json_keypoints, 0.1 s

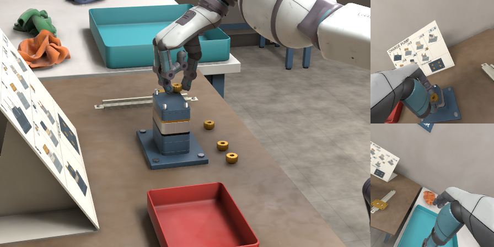R 544 -429 445, 0 0 -100, 100 0 0, 119, tips 21 -14 152, 30 130 154, 6 130 155. L 690 121 134, 0 -2 -100, -92 -38 1, 8, tips 20 -37 153, 24 -75 154, 9 -55 79. Camera 837 1342 585, -12 -91 -40, -99 13 1
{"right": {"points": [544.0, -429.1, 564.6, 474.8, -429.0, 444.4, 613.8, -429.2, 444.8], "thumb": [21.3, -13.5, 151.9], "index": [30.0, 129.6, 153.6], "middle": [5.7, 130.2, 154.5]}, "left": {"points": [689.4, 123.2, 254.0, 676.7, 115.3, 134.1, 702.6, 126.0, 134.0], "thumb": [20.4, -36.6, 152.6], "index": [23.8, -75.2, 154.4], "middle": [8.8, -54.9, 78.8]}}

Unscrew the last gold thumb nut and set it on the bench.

{"right": {"points": [544.6, -429.4, 564.5, 475.5, -429.2, 444.3, 614.5, -429.3, 444.7]}, "left": {"points": [687.7, 119.2, 254.0, 680.6, 113.4, 134.0, 696.0, 126.1, 134.1], "thumb": [21.4, -36.6, 152.6], "index": [23.8, -76.2, 154.4], "middle": [8.8, -53.9, 78.8]}}
